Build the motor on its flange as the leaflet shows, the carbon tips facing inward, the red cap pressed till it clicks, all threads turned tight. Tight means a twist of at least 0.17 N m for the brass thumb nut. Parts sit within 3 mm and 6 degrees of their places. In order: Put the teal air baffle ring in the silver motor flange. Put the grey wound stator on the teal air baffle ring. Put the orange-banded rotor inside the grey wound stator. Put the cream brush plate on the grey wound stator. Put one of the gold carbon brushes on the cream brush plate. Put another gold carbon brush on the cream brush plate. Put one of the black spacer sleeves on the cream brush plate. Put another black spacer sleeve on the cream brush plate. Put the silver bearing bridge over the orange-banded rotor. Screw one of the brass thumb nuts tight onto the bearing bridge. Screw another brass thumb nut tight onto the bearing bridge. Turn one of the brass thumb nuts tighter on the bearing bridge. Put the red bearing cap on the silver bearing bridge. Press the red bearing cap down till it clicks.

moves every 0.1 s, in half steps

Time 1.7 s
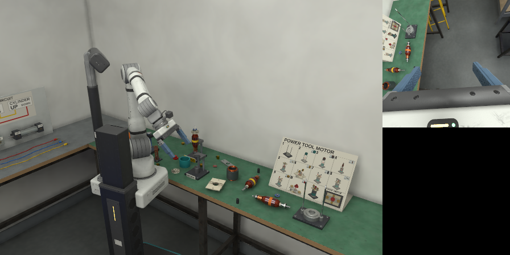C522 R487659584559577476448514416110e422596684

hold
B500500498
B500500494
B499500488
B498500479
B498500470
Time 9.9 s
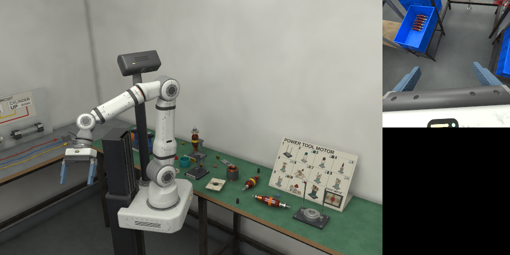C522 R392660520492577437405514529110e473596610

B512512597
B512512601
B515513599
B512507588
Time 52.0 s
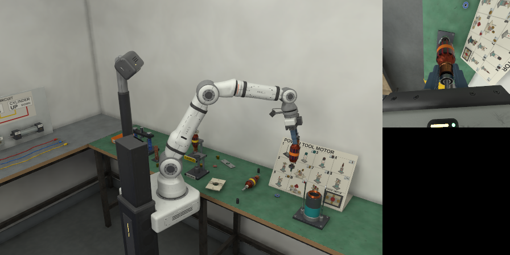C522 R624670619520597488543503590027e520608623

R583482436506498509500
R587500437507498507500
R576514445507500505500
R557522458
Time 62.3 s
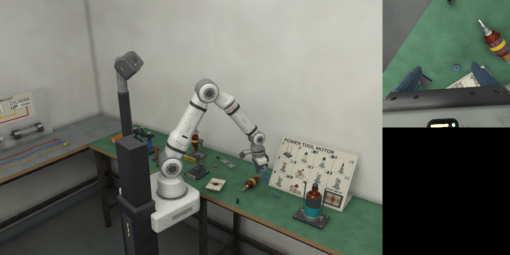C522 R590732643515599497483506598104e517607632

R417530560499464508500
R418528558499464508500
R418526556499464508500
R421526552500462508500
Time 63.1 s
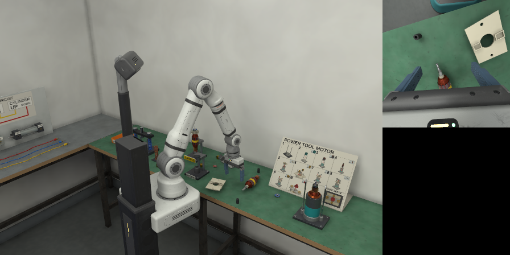C522 R556744666505600500435504576104e510606644

R428524547499462506500
R428526547499462506500
R427526551499464504500
R425526553499464504500
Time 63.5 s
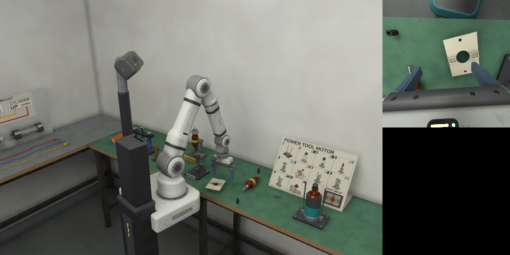C522 R539750677502600499415502553104e507607652

R442520540502472502500
R472510519
hold
hold
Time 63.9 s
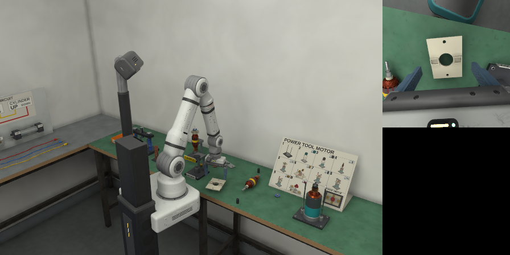C522 R531753682501600500409501542104e506609657

hold
hold
hold
R502500500
hold
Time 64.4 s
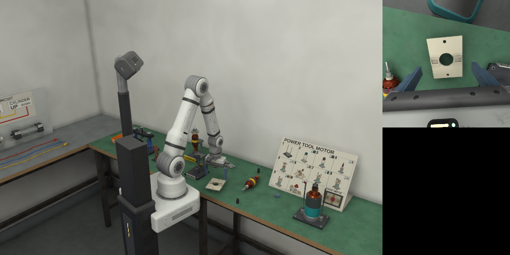C522 R532753682501600500409500542104e506609657

hold
R500504500
R498526500
R498548500
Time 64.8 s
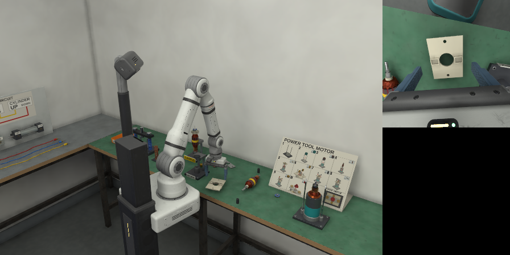C522 R532755682501600500409500542104e507610658

R500556500
R500552500
R498540500500500500500
R500528500
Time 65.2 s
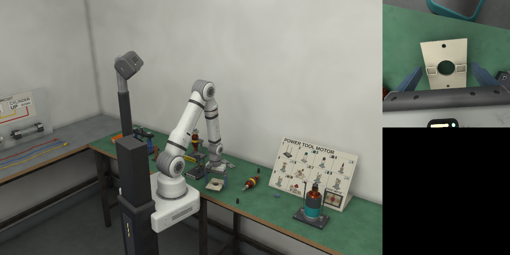C522 R531765682500600500409500542104e515617666

R500514500
hold
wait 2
R500500500500500500460
R500500500500500500460
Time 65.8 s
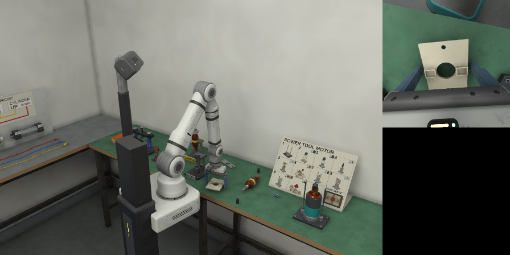C522 R531768682500600500409500542104e516619667

R500500500500500500460
R500500500500500500460
R500500500500500500460
R500500500500500500460
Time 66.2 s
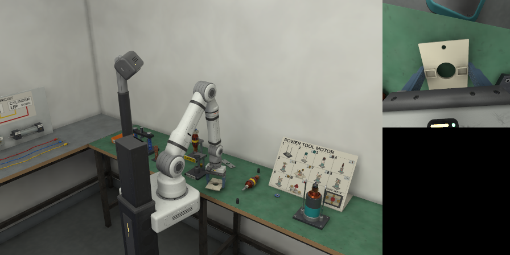C522 R531768682500600500409500542086e516619667

R502496498500500500490
R514482490500504500490
R528468481500512500490
R545460468500522500500
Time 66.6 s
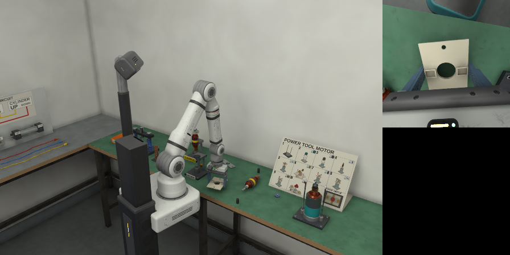C522 R534764681500600500411500546085e516616663

R559458458500532500500
R568456454500538500500
R568456454498540500500
R566458453498540500500
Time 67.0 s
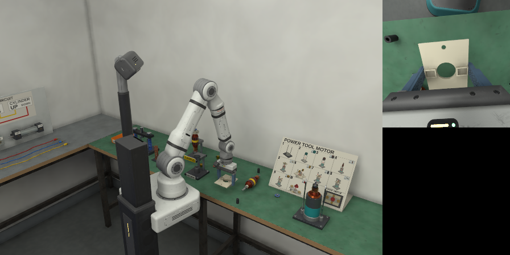C522 R547755672500600500425500567085e516611651

R566458453500538500500
R568456452500538500500
R568456452500540500500
R570456454498540500500
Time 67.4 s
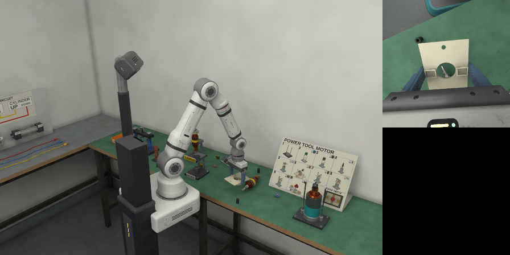C522 R561746662500600500447499585085e517609642

R570458452498540500500
R572456451500538500500
R572456451500538500500
R573454449500540500500
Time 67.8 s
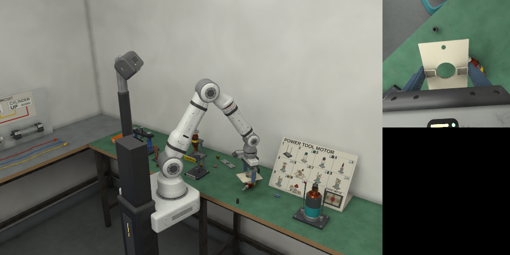C522 R576737651499600500473500596085e518608635

R575454449498540500500
R577454447498538500500
R579454446500538500500
R582454444500540498500
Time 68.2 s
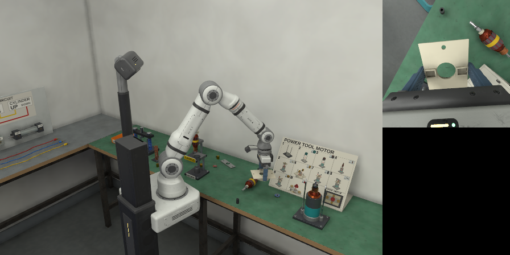C522 R592727640499600500502500600085e522610630

R582452442500538498500
R585454441498538500500
R586454441498536500500
R586458441500536500500
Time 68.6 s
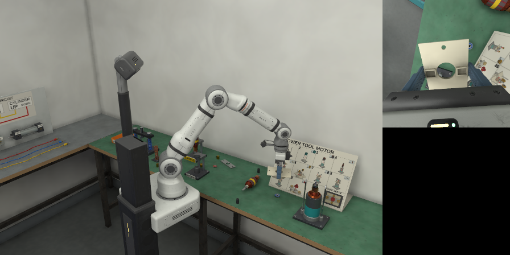C522 R610717628499600500529500596085e529614625

R585458441500534498500
R587460439500532498500
R589464439500532500500
R591472438500530500500
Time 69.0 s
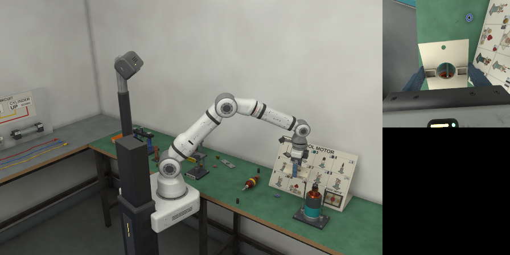C522 R628709616499600500551500586085e540623619

R589482439498526500500
R575510447498520498500
R558538460500512498500
R533550476500506498500
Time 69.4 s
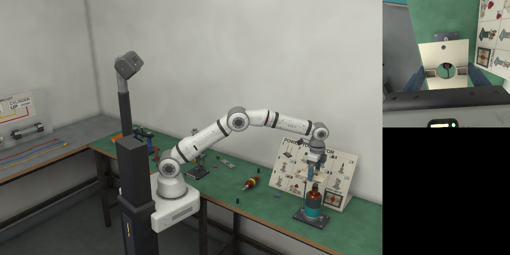C522 R643709606499600500563500577085e553639614

R512544492
R500524500
R500508502
hold
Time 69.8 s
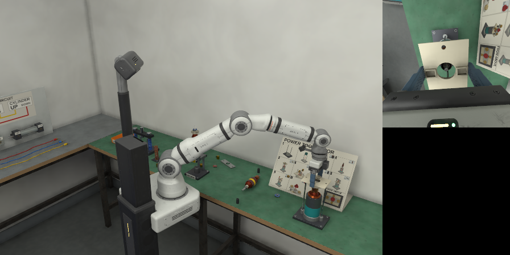C522 R646717604500600500564500577085e555641613

hold
hold
hold
R498502500
R498506500
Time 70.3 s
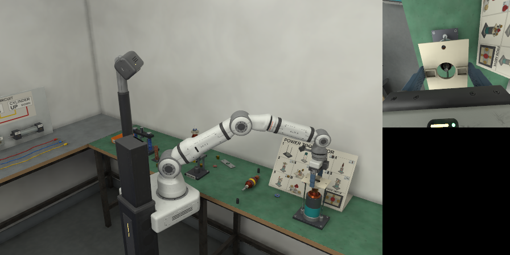C522 R646717604500600500564500577085e555641613

R500510500
R500512500
R500510500
R500508500
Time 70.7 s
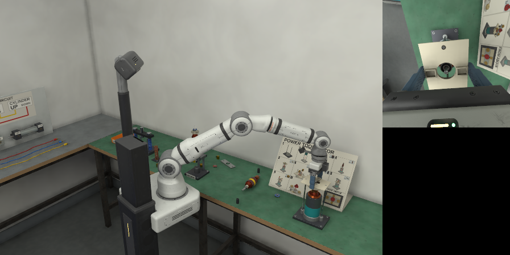C522 R646719604500600500564500577085e555642613

R500510500
R500512500
R498510500
R498510500
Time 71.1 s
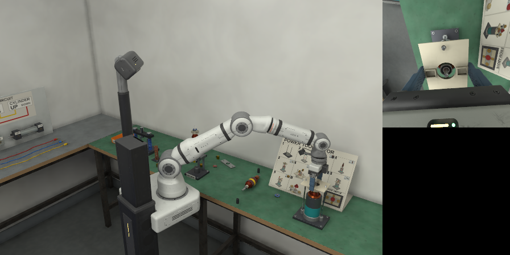C522 R646722604500600500564500577085e556643613

R500510500
R500510500
R500510500
R500510500
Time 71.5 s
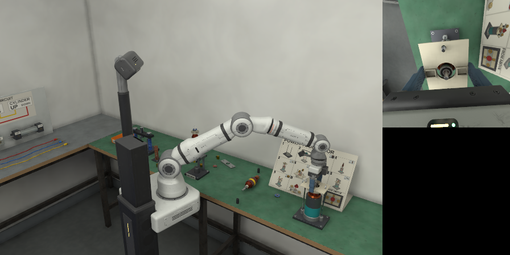C522 R646724604500600500564500577085e556643613

R500510500
R500512500
R500510500
R500510500
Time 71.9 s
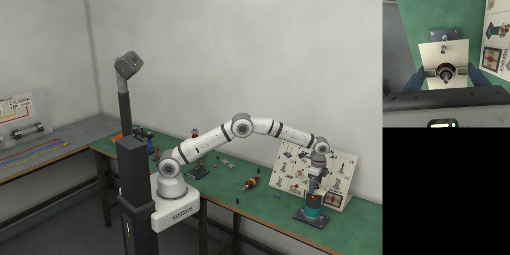C522 R646727604500600500564500577085e556644613

R498510500
R498512500
R500510500
R500510500
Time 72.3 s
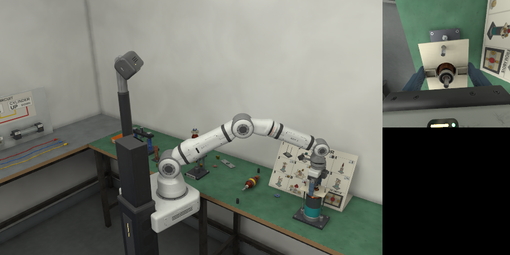C522 R646729604500600500564500577085e557645613

R500510500
R500510500
R500510500
R500510500
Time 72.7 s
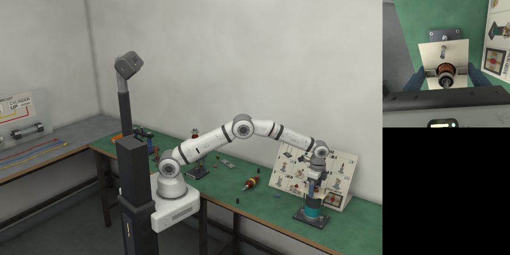C522 R646731604500600500564500577085e557645613

R498510500
R498510500
R500508500
R500500500500500500500
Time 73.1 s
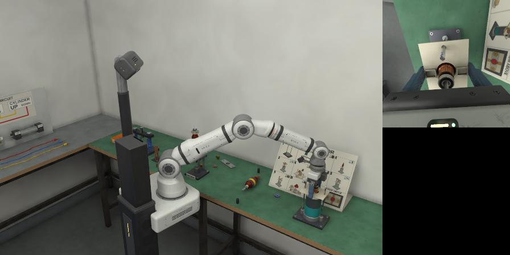C522 R646732604500600500564500577085e558646613

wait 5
R500500500500500500517
hold
hold
hold
hold
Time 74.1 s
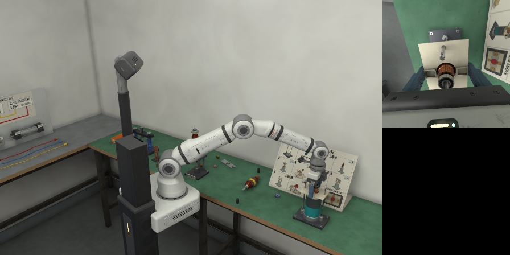C522 R646732604500600500564500577085e558646613

hold
hold
hold
hold
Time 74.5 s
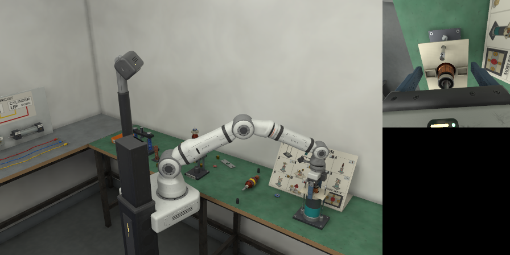C522 R646732604500600500564500577102e558646613

R500488500
R500470500
R489460516500496500500
R472466541500492500500
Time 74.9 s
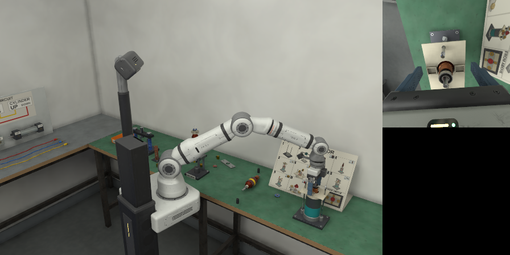C522 R644727606500600500563500578102e556643614

R457480563500482500500
R454490571498472500500
R454498573496464501500
R454500571496462501500
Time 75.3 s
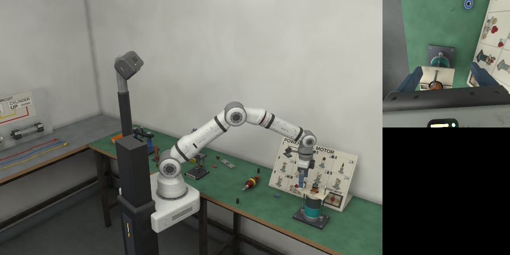C522 R635725621500600498545502589102e549633621

R454502569496462501500
R457504565498462500500
R457506565498460500500
R459506564496460501500
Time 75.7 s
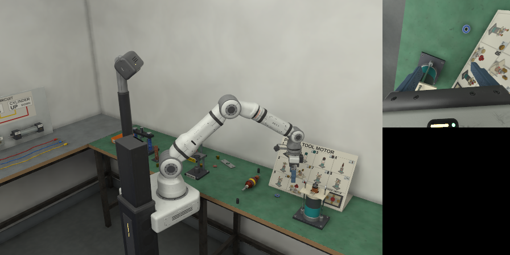C522 R626726634501600496518504598102e543626628

R460506560496462501500
R460508560496462501500
R461508558498462500500
R463508558498462500500
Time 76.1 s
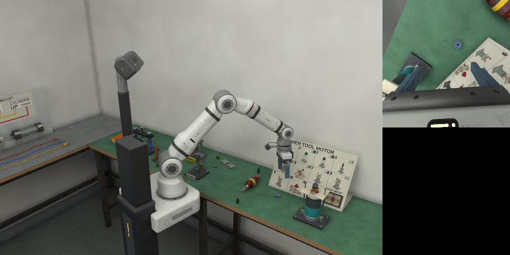C522 R617728647503600493491507599102e538622634

R465508556496462501500
R465510556496462501500
R465510554496462501500
R464508552496462501500
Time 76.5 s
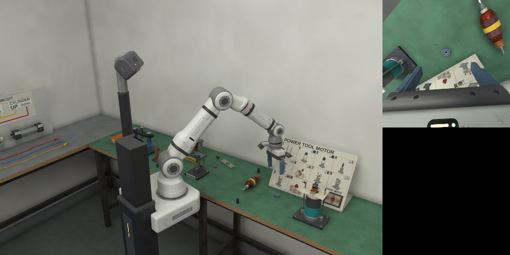C522 R610730658504599491463510593102e534620640

R465508554496462501500
R465508554496462499500
R466510553496462501500
R466510551496462501500
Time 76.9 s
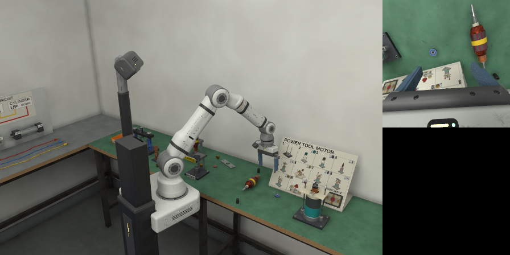C522 R603732670507599489439513578102e530619646

R468510551496462501500
R468508553496460501500
R466508553496460501500
R468510551496462501500
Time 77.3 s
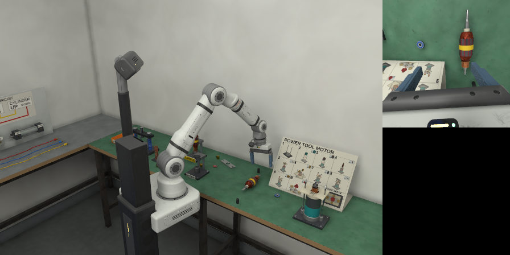C522 R596734681509599488419515557102e527618652

R468510551496462501500
R468512551496462501500
R468510551494462499500
R468510551494462501500
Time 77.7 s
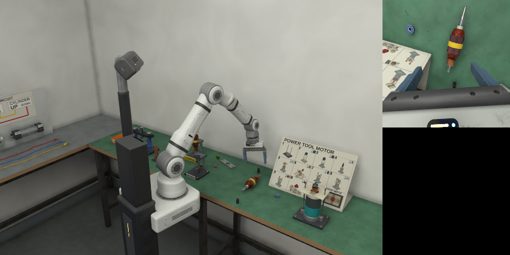C522 R590736690512598487408516536102e524619657

R466510551494462501500
R468510551496462501500
R468510551496462501500
R468512551494462501500
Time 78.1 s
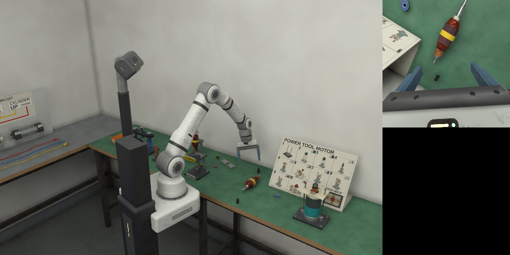C522 R582738702515598487401516505102e521619663

R468512553494462501500
R466512553494462501500
R466510553494462501500
R468510553494462499500
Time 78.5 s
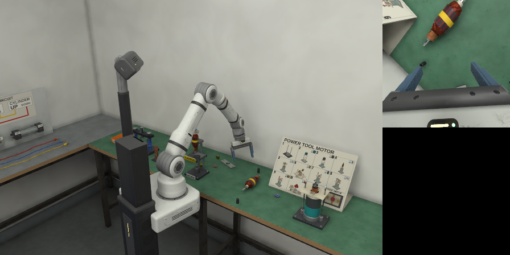C522 R575741713519597487404515477102e518621670

R468512553494462499500
R466512553494462501500
R465512554494462501500
R465512556494462501500
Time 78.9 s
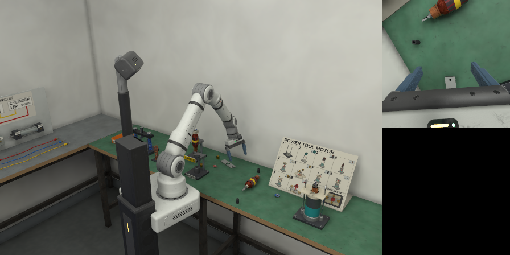C522 R569743723522597488413514453102e514624676

R465512556492462500500
R465514556492462500500
R465514558494462499500
R462514560494462499500
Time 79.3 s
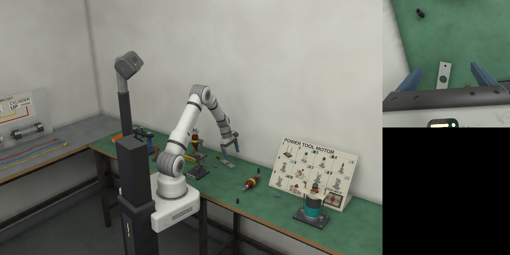C522 R562746735525596489429511431102e510627683

R462512560492462499500
R462514562492462500500
R461514564492464500500
R459514564492464499500
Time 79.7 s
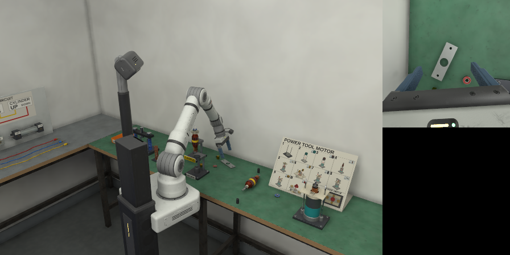C522 R553749750529595490453505412102e506632691

R457516567492462499500
R456516569492462499500
R453518577494466499500
R448520582496470499500
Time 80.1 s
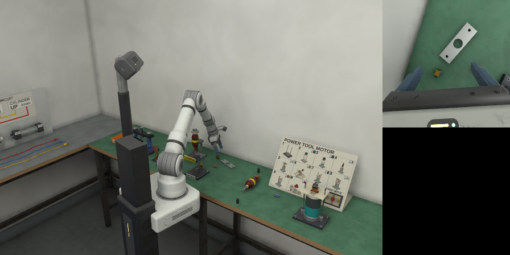C522 R543753765532595493478500403102e500639699

R459516566498480500500
R480506531
R497500506
hold
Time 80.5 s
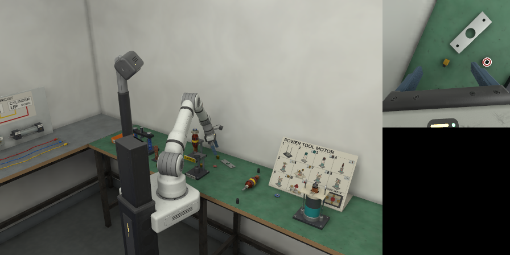C522 R539754771532594495484500401102e497644703

R500500500
hold
R500500500500502500460
R502502500500516500460
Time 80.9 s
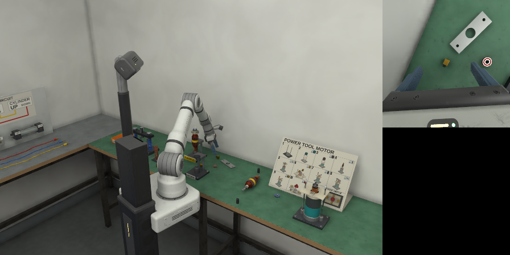C522 R539755771532594494482500402102e497644703

R502506500500530500460
R504508501500536500460
R502510500500536500460
R504510501500536500460
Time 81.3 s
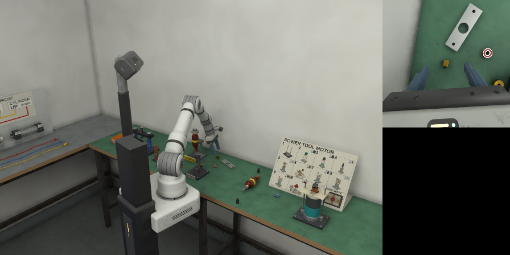C522 R540756771530594487461500408074e498648706

R504510501500538500460
R504512499500538500466
R504516499500534500500
R507530495500526500500
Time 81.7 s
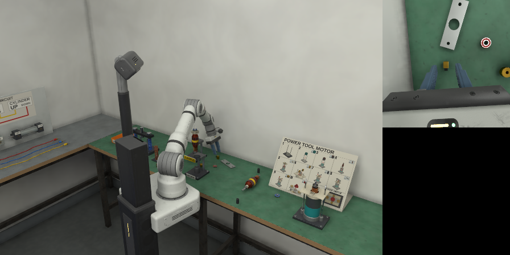C522 R540759771525595479436500423033e500655708

R510540492500516500500
R510540492500508500500
R509532494
hold
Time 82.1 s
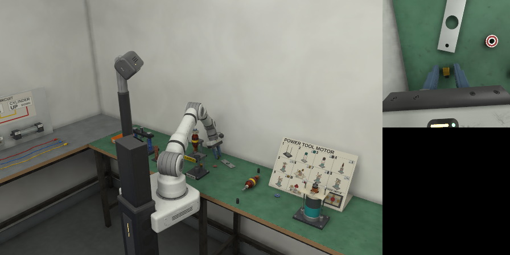C522 R543767770524594478432500427031e502660710

R502504498
hold
hold
R500500500500500500469
hold
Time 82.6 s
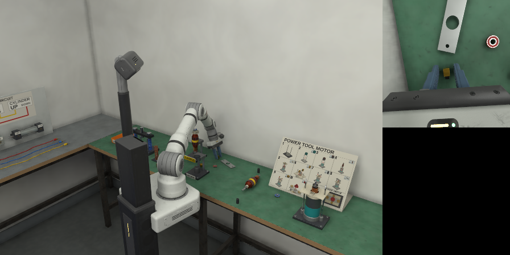C522 R543767770524594478432500427031e502660710

hold
hold
hold
hold
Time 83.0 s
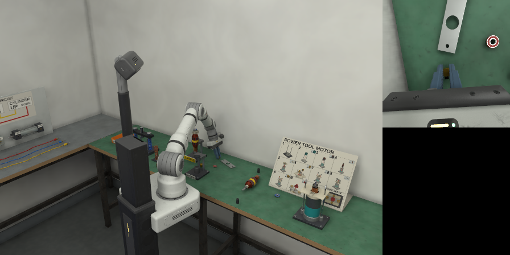C522 R543767770524594478432500427012e503660710

R501496496
R507480485500502500500
R516462468500506500500
R531450443500510500500
